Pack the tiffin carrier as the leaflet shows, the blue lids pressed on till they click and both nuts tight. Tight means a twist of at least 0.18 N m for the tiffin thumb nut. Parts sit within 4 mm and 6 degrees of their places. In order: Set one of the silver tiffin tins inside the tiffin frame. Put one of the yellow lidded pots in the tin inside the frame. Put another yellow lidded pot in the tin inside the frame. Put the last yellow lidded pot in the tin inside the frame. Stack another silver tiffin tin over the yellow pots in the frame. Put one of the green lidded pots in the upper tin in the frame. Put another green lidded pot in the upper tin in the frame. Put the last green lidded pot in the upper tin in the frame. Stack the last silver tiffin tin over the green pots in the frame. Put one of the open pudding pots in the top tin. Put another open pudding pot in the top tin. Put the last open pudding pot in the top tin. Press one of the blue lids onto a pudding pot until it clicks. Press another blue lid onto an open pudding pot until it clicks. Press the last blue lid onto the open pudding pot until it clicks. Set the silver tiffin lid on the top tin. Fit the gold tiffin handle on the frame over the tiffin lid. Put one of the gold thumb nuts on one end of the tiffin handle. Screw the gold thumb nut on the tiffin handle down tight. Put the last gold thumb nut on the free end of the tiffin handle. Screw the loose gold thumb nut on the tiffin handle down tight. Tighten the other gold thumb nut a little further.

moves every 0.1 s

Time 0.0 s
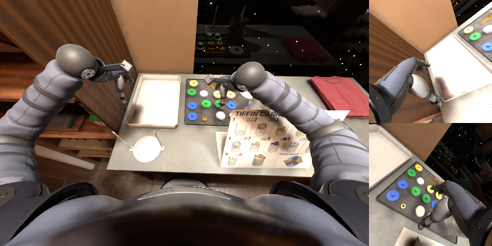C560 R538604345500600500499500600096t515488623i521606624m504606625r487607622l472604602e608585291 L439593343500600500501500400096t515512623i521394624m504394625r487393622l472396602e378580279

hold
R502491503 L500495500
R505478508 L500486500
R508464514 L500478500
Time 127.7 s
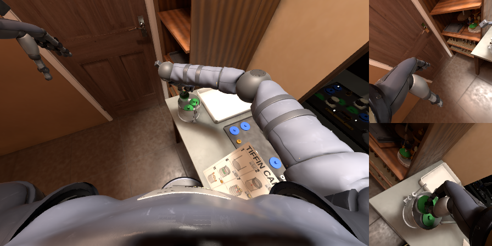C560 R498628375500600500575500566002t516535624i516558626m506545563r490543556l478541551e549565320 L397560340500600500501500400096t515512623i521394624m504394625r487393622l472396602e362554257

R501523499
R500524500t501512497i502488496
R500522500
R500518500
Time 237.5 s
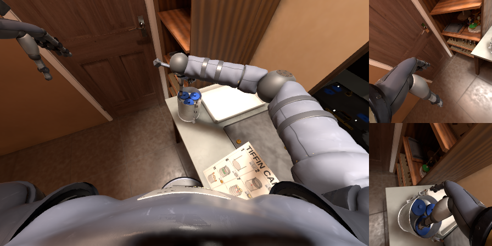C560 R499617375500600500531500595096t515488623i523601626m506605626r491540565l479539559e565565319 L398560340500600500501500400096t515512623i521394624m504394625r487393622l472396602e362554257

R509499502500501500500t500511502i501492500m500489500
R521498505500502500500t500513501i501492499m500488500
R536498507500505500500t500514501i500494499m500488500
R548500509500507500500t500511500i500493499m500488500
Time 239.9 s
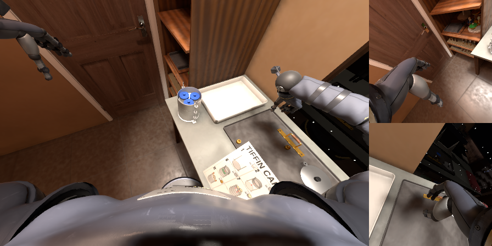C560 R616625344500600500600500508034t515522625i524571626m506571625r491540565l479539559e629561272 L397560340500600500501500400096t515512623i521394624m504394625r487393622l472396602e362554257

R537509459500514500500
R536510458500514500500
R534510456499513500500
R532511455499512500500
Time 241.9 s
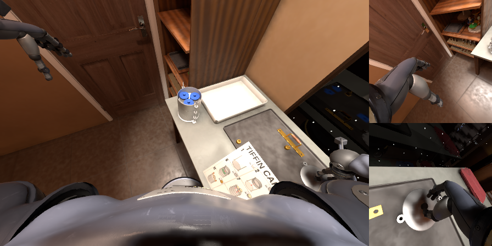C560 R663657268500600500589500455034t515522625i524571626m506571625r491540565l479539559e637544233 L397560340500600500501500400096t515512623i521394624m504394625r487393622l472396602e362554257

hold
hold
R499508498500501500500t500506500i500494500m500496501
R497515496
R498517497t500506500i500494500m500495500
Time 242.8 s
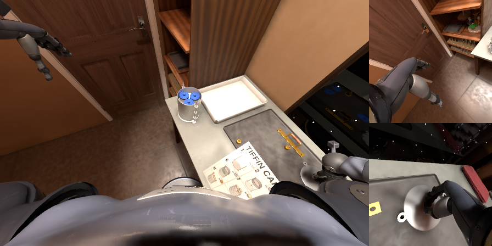C560 R663664267500600500589500454017t515530625i524562626m506562626r491540565l479539559e637548237 L398560340500600500501500400096t515512623i521394624m504394625r487393622l472396602e362554257

Rm500494499
Rt500508498i499495499m500497499
Rt501520494i498490497m500494497r499500498l500501498
Rt502527491i498488496m499492495r500500497l501500497
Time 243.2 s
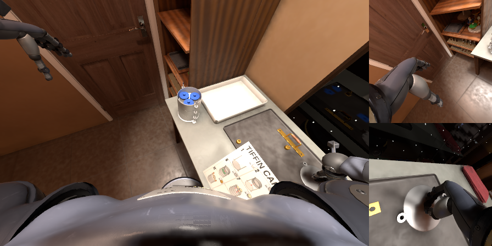C560 R662664267500600500589500454014t515531624i524560626m507559625r490540564l479539558e637548237 L397560340500600500501500400096t515512623i521394624m504394625r487393622l472396602e362554257

Rt502525492i498488496m499491496
Rm499491496r500500497l501501497
Rt503523492r500500497l501500498
R500497500m500490495l500500498
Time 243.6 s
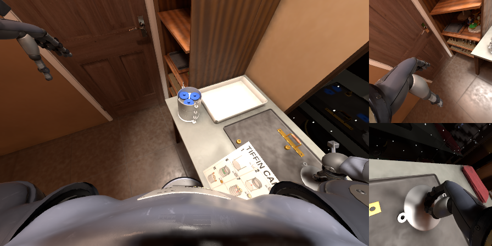C560 R662664267500600500589500454013t514532624i524560626m506560625r490540561l479540555e637548237 L397560340500600500501500400096t515512623i521394624m504394625r487393622l472396602e362554257

R500487500r500500497l500500498
R499475501
R496463510500498501500t503522492i497487495r500501497l500501498
R492457520500496501500t503524491i497486495m499489495l500501498
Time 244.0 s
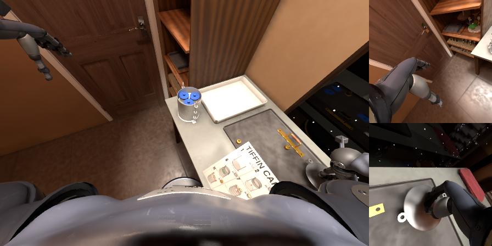C559 R661652270500600500590500456013t515532624i524560626m506560625r491541558l479540553e637543232 L397560340500600500501500400096t515512623i521394624m504394625r487393622l472396602e362554257

R486459531500493500500t504527489i497485494m499488494
R483465539500491500500t504530487i497483493m499486493r499501499l500501499
R480471545500489500500t504531487l500501499
R479475546500487500500r499501499
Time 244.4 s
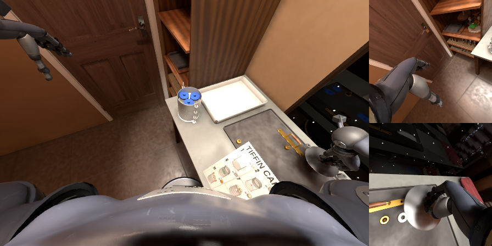C560 R654638287500600500595500469012t515533624i525560626m505559625r490542557l478541551e637541230 L397560340500600500501500400096t515512623i521394624m504394625r487393622l472396602e362554257

R477478547500485500500i496482493r500502499
R475480547500484500500
R474482547500483500500
R474483546500482500500
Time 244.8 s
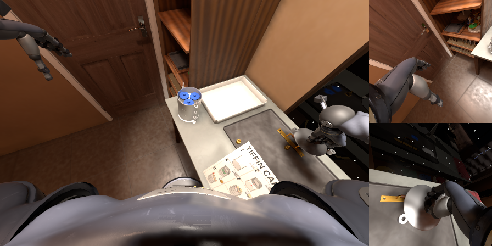C560 R643629307500600499600500493011t514533624i526560626m505559625r490543556l478542551e637546237 L398560340500600500501500400096t515512623i521394624m504394625r487393622l472396602e362554257

R473485543500481500500
R473486540501480500500
R474487537501480500500
R474488535500481500500
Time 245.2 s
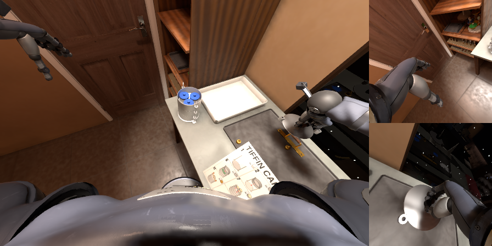C560 R633624322500600499598500518011t514533624i526560626m505559625r490543556l478542551e637551246 L397560340500600500501500400096t515512623i521394624m504394625r487393622l472396602e362554257

R475490533500481500500
R475491531500480501500t505529487i494481492
R475491530501480501500
R475492528501481500500
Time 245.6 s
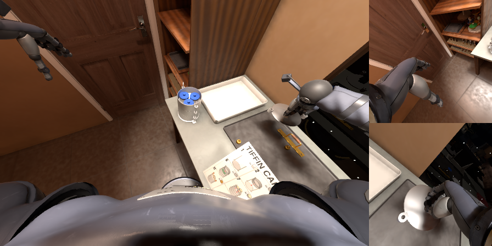C560 R621620337500600499587501549012t515533624i523561626m504559625r490543556l478542551e636555253 L397560340500600500501500400096t515512623i521394624m504394625r487393622l472396602e362554257

R475493526501481500500
R475493525500480500500e497501515
R474493523500480500500
R474493522501481500500
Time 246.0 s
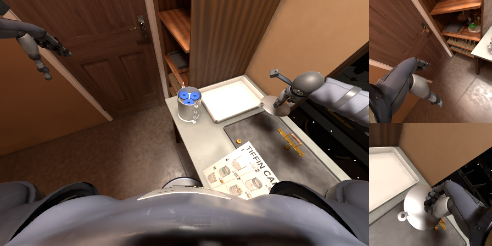C560 R610617348500600499570500572012t515533624i523561626m504559625r490543556l478542551e634556260 L397560340500600500501500400096t515512623i521394624m504394625r487393622l472396602e362554257

R474494520501481500500
R475494520500480500500
R475495519500480501500
R474495518500481501500
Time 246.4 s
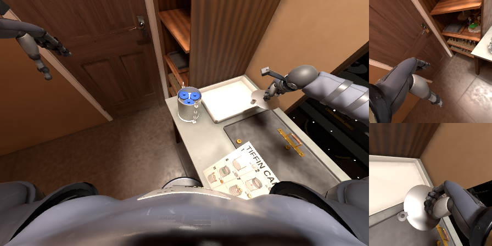C560 R599615356500600499546501589012t515533624i523561626m504559625r490543556l478542551e632558266 L397560340500600500501500400096t515512623i521394624m504394625r487393622l472396602e362554257

R473495517501481500500
R473495516501481500500
R472496515500480501500
R472496514500480501500
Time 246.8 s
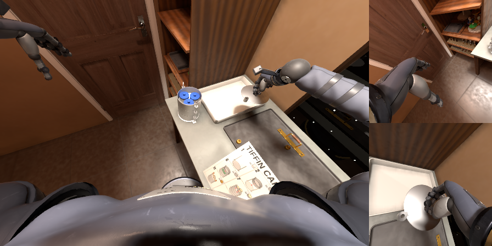C560 R587613363500600499518501598012t515533624i523561626m504559625r490543556l478542551e630559272 L398560340500600500501500400096t515512623i521394624m504394625r487393622l472396602e362554257

R472496513501481500500t503529487m501488494
R471496513501481500500
R470496512500481500500
R470496511500481500500e490499518
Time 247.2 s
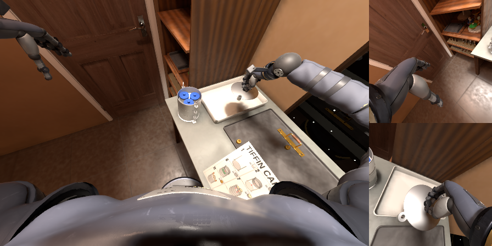C560 R577612368501600499494501600012t515533624i523561626m505559625r490543556l478542551e626561279 L397560340500600500501500400096t515512623i521394624m504394625r487393622l472396602e362554257

R469497510500480501500
R468497509500480501500
R467498507500481500500
R466497507501481500500
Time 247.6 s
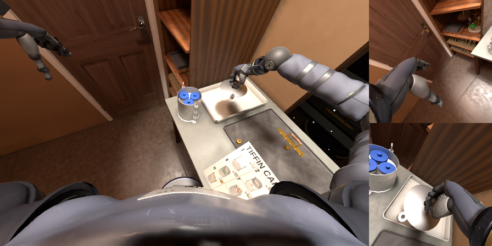C560 R561611372501600499462501592012t515533624i523561626m505559625r490543556l478542551e621561286 L397560340500600500501500400096t515512623i521394624m504394625r487393622l472396602e362554257

R464497506501481501500
R463498505500480501500
R461499503500480500500t502529487
R459499502500481500500e479500522
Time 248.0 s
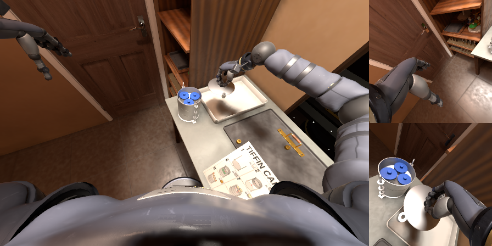C560 R545610374500600500436501577012t515533624i523561626m505559625r490543556l478542551e614563295 L397560340500600500501500400096t515512623i521394624m504394625r487393622l472396602e362554257

R457499501500481500500
R454499499500481500500
R450499496500481501500
R447499495501481501500
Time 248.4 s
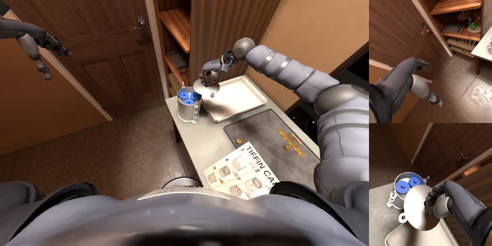C560 R527610374500600499419501559012t514533624i523561626m505559625r490543556l478542551e603564304 L397560340500600500501500400096t515512623i521394624m504394625r487393622l472396602e362554257

R447499493501483500500
R451500491500486500500e469501518
R464503493500491500500e477500512
R479505495500495501500
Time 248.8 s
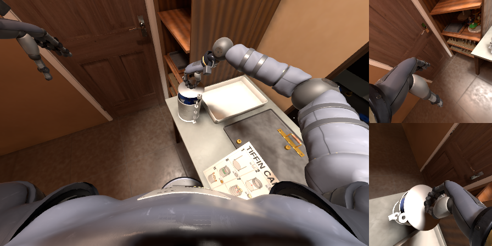C560 R507611370501600500409501540012t514533624i523561626m505559625r490543556l478542551e590566311 L398560340500600500501500400096t515512623i521394624m504394625r487393622l472396602e362554257

R492504497500498501500
hold
R501500500
hold
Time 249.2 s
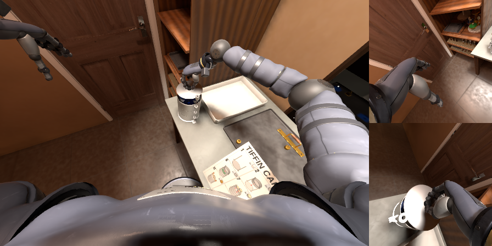C560 R505612370500600500408500539012t514533624i523561626m505559625r490543556l478542551e588567312 L397560340500600500501500400096t515512623i521394624m504394625r487393622l472396602e362554257

hold
hold
hold
hold
Rt502528488i497479491
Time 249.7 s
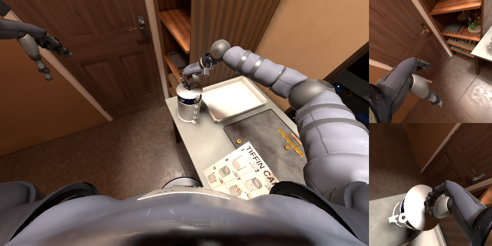C560 R505612370500600500408500539012t514533624i523561626m505559625r490543556l478542551e589567312 L397560340500600500501500400096t515512623i521394624m504394625r487393622l472396602e362554257

hold
R500499499501501500500
R501500499502501501500
R502500499502502501500
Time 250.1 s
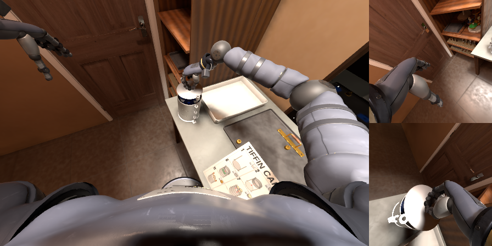C560 R505613370499600501409499541012t514533624i523561626m505559625r490543556l478542551e590567311 L398560340500600500501500400096t515512623i521394624m504394625r487393622l472396602e362554257

R502500499502502502500
R501500499503502502500
hold
R500500500501501501500
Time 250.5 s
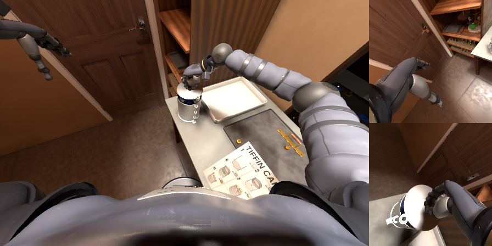C560 R506613370497600504410495543012t514533624i523561626m505559625r490543556l478542551e592568310 L397560340500600500501500400096t515512623i521394624m504394625r487393622l472396602e362554257

R500500500
hold
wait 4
R500505499501501499500
R499510499502502499500
